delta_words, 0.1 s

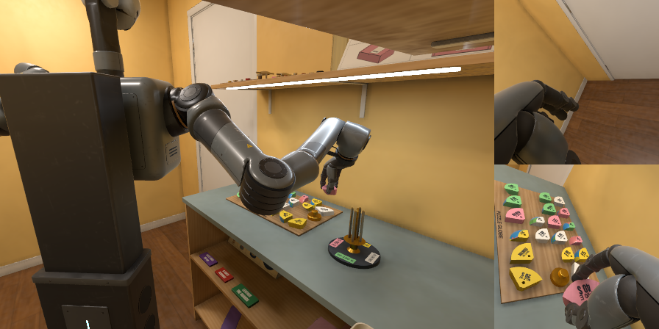R 274 294 779, -6 100 0, 7 1 100, 61, tips 19 45 121, 28 92 125, 6 153 101, -17 93 120. L -762 87 1046, 1 100 0, -6 0 -100, 96, tips 17 13 122, 29 -106 123, 6 -107 125, -18 -107 121. Base. Camera 495, 0 25 97, 100 1 0

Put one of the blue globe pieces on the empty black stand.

R right 26 down 5 near 46 cw 4 close 15t501504498i500496500r500499500 L right 0
